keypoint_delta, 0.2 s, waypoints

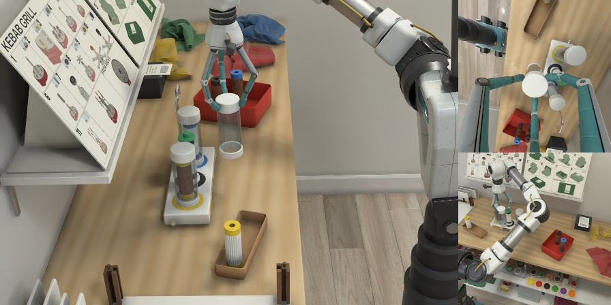R -41 778 1421, 0 100 0, -95 0 32, 52, tips 0 -31 199, 29 16 199, -28 17 199. Base. Camera 1042, -3 54 84, 100 5 0

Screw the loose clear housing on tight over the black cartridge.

R475441502488500517511500483t500510498i486492497m514491496 B500500500
